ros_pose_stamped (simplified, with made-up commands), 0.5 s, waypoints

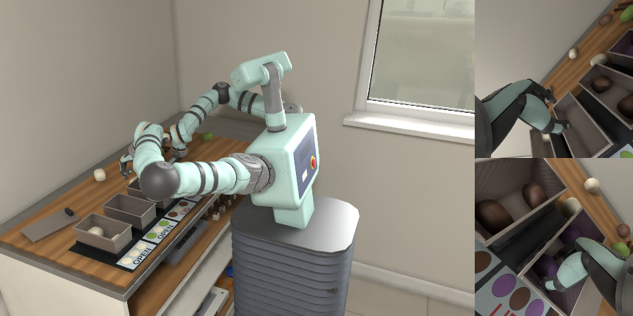R 434 38 49, -43 0 -90, 90 1 -43, 23, tips 13 15 104, 12 64 106, 5 37 56. L 461 271 185, 0 0 -100, -100 0 0, 26, tips 13 -13 105, 12 -65 105, 6 -37 62. Base. Camera -314 1148 849, 37 -80 -47, -91 -41 -1
right_pose: {position: {x: 0.4338, y: 0.0379, z: 0.0489}, orientation: {x: -0.688, y: -0.692, z: 0.154, w: 0.154}}
right_gripper: {position: 0.0227}
right_thumb: {thumb_x: 0.0127, thumb_y: 0.0151, thumb_z: 0.1043}
right_index: {index_x: 0.0123, index_y: 0.0641, index_z: 0.1055}
right_middle: {middle_x: 0.0054, middle_y: 0.0368, middle_z: 0.0555}
left_pose: {position: {x: 0.4607, y: 0.2713, z: 0.1846}, orientation: {x: -0.706, y: 0.709, z: -0.001, w: 0.001}}
left_gripper: {position: 0.0256}
left_thumb: {thumb_x: 0.0126, thumb_y: -0.0127, thumb_z: 0.1045}
left_index: {index_x: 0.0122, index_y: -0.0651, index_z: 0.1051}
left_middle: {middle_x: 0.0055, middle_y: -0.0369, middle_z: 0.0620}
base: {forward: 0.0000, left: 0.0000, turn_left: 0.000}

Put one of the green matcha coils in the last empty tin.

right_pose: {position: {x: 0.4549, y: 0.0325, z: 0.1189}, orientation: {x: -0.696, y: -0.685, z: 0.151, w: 0.152}}
right_gripper: {position: 0.0248}
right_thumb: {thumb_x: 0.0126, thumb_y: 0.0139, thumb_z: 0.1042}
right_index: {index_x: 0.0124, index_y: 0.0647, index_z: 0.1054}
right_middle: {middle_x: 0.0054, middle_y: 0.0367, middle_z: 0.0610}
left_pose: {position: {x: 0.4607, y: 0.2712, z: 0.1846}, orientation: {x: -0.706, y: 0.709, z: -0.001, w: 0.001}}
left_gripper: {position: 0.0253}
left_thumb: {thumb_x: 0.0125, thumb_y: -0.0124, thumb_z: 0.1045}
left_index: {index_x: 0.0124, index_y: -0.0643, index_z: 0.1051}
left_middle: {middle_x: 0.0056, middle_y: -0.0369, middle_z: 0.0622}
